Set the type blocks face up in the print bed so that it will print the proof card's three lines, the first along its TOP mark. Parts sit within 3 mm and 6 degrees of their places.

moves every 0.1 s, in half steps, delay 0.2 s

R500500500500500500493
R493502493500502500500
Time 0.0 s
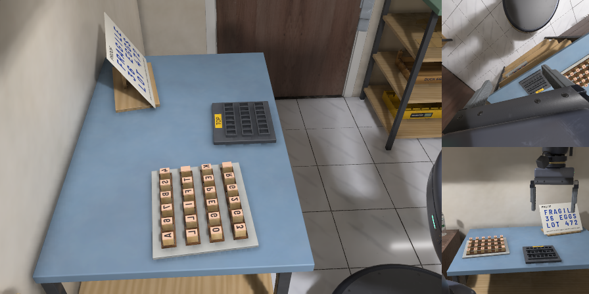C542 R577597466500600501471501404110e617509398

R479508484500508500492
R464514472500514500500
R449518462500518500493
R435522453500522500500
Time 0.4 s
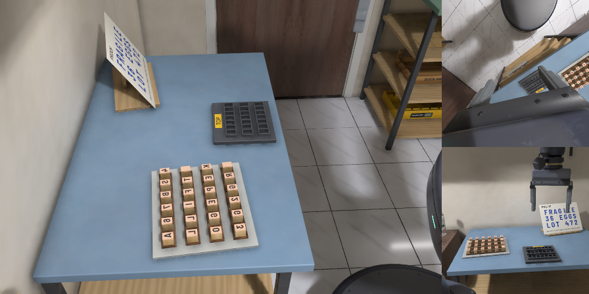C542 R573599463500600501465501406096e616509398

R423528445500524500493
R420530440500526500500
R420532440500528500492
R420532440499528502500
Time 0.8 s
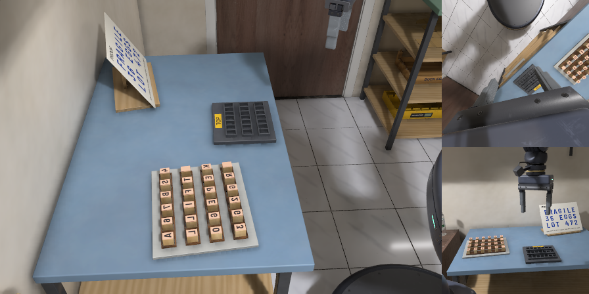C542 R559604453500600501451501413082e612509398

R418532442499528502493
R420532440499528502500
R420532440499528502493
R421534441500528500500
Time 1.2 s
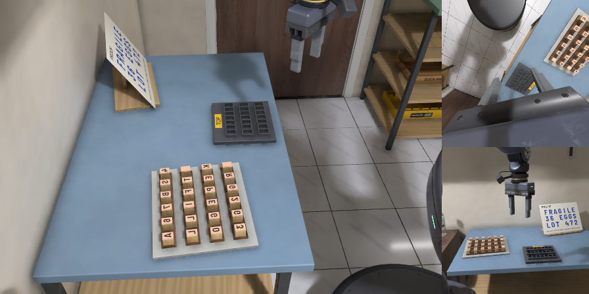C542 R539612439500600501432501427067e600513398

R420536443500528500493
R420538443499528502500
R422538444501528503493
R423540443501528503500
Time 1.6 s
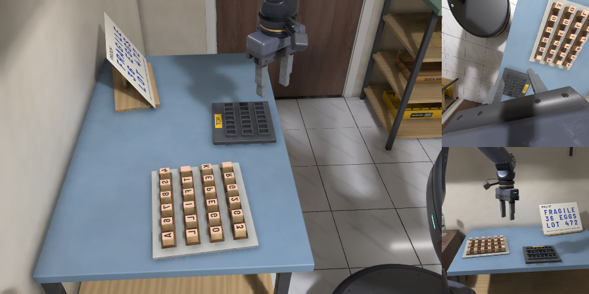C542 R523619427501600500419501441053e590517397

R423542443499528502493
R423546445500528500500
R425548446500526500492
R428552446499526502500
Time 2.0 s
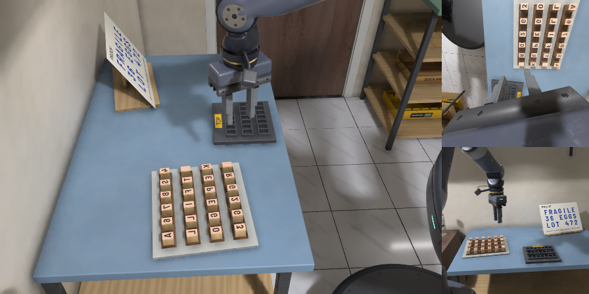C542 R503630413501600501407501462039e572527394

R430554450499528502500
R437556454501526503500
R445556460501520503500
R457550467499512502500
